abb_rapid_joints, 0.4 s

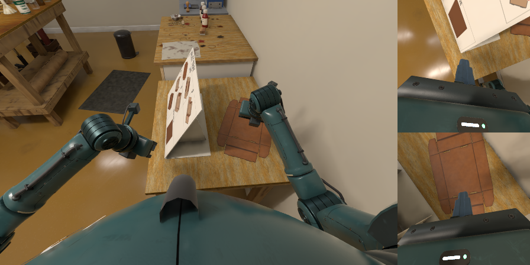R joints 23 15 -17 103 2 -98 39, 533 -250 140, 45 -20 -87, -41 -91 0, 0. L joints 27 37 -42 123 37 -85 23, 432 124 152, 41 -25 -88, -53 -85 0, 0. Torso joints 462. Base. Head -5 50. Camera 106 -6 605, 64 -5 -77, -8 -100 0
T_ROB_R: MoveAbsJ [23.4,14.5,-16.7,102.5,1.5,-98.2,39.2], vmax, fine, tool0;
T_ROB_R: g_MoveTo 0.0;
T_ROB_L: MoveAbsJ [26.7,37.1,-41.9,123.3,37.2,-85.3,22.9], vmax, fine, tool0;
T_ROB_L: g_MoveTo 0.0;
Set_torso [461.8];
Set_base [0.0,0.0,0.0];
Set_head [-4.7,50.4];

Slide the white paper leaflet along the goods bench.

T_ROB_R: MoveAbsJ [22.2,12.7,-18.2,89.6,-0.7,-84.6,40.7], vmax, fine, tool0;
T_ROB_R: g_MoveTo 40.0;
T_ROB_L: MoveAbsJ [24.7,30.3,-52.6,128.4,9.2,-87.6,31.6], vmax, fine, tool0;
T_ROB_L: g_MoveTo 40.0;
Set_base [-0.1,0.2,0.0];
